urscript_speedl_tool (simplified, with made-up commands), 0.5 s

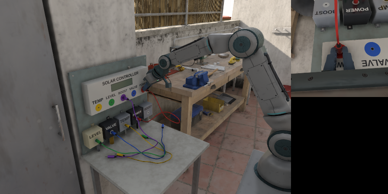R -8 380 1050, -49 75 44, -66 1 -75, 12. Base. Camera 637, -1 38 92, 100 3 0

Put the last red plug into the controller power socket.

speedl(in_tool([-0.001, 0.000, 0.001, 0.00, 0.00, 0.00]), a=5)
rq_move(254)
set_base([0.000, 0.000, 0.000])
